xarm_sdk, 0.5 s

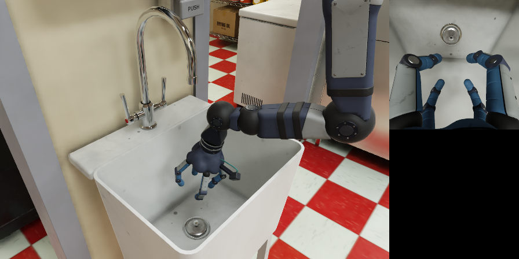R 209 104 750, 23 12 -97, 51 83 22, 70, tips 0 -43 147, 43 0 147, 0 43 147, -43 0 147. Base. Camera -285 503 1364, 65 -52 -56, -63 -78 -1
arm.set_servo_cartesian([209.4, 104.3, 750.3, 167.0, 7.2, 146.8])
arm.set_gripper_position(398)
arm.move_thumb(0.0, -43.0, 146.7)
arm.move_index(43.2, 0.1, 146.6)
arm.move_middle(0.1, 43.2, 146.8)
arm.move_ring(-42.9, 0.2, 146.6)
base.move(0.0, 0.0, 0.0)

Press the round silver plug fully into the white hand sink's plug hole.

arm.set_servo_cartesian([209.7, 105.0, 759.6, 167.0, 7.2, 146.9])
arm.set_gripper_position(399)
arm.move_thumb(0.0, -42.7, 146.9)
arm.move_index(43.1, 0.1, 146.5)
arm.move_middle(0.0, 44.3, 146.8)
arm.move_ring(-43.0, 0.2, 146.5)
base.move(-0.1, -0.3, 0.0)
